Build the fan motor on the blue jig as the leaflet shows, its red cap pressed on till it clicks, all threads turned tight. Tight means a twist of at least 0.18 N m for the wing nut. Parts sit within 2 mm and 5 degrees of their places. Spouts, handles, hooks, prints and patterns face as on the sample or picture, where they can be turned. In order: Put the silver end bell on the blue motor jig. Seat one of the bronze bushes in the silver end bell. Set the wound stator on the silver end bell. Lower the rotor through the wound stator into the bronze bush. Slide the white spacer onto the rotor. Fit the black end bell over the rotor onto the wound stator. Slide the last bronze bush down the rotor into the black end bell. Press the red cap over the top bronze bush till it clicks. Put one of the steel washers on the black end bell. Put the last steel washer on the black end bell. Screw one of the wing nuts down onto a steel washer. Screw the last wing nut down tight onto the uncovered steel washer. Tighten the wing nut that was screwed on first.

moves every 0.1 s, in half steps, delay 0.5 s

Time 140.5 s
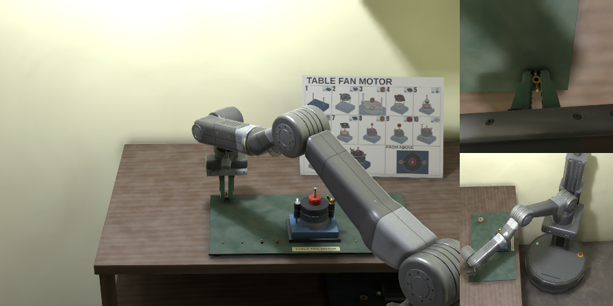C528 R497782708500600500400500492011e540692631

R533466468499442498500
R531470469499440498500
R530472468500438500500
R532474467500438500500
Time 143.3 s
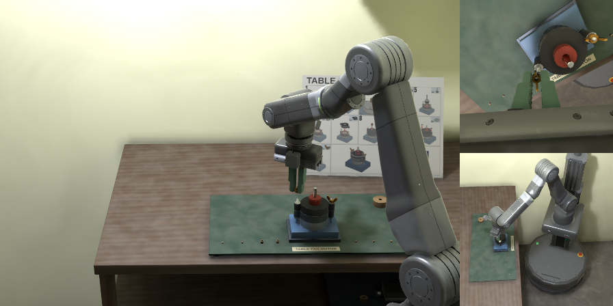C528 R542752666500600500589500454011e572640596

hold
hold
R501500497
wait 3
R501514497
R501526497
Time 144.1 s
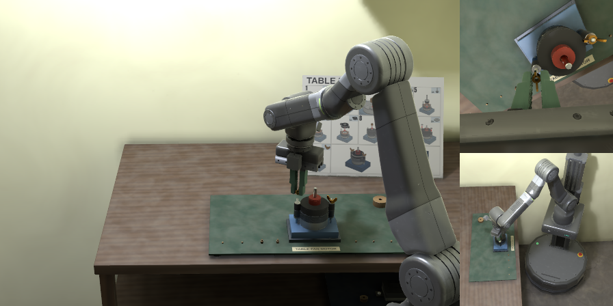C528 R543753665500600500589500455011e573640596

R501526497
R499518498
hold
R502502499
hold
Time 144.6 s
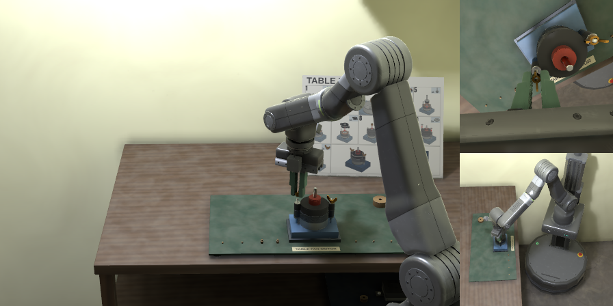C528 R543755665500600500589500455011e572641597

hold
R502502499500546500500
R502502499500592500500
R502502499500610500500
R502502499500612500500
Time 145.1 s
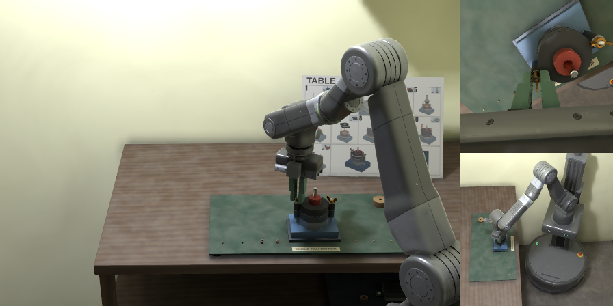C528 R542758665500600500589500455011e571642599

R502502499502614499500
R502502499502614499500
R502502499501612502500
R502502499501612502500
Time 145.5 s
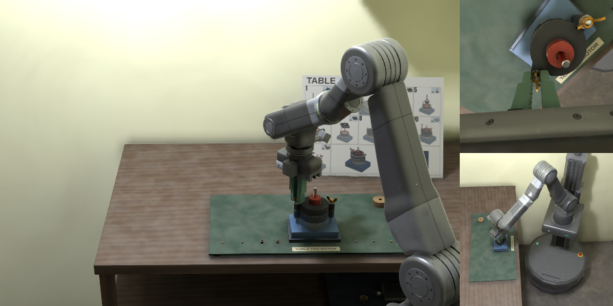C528 R542758665500600500563500422011e571642599

R502502499500612500500
R502502499500612500500
R502502499500614500500
R502502499500614500500
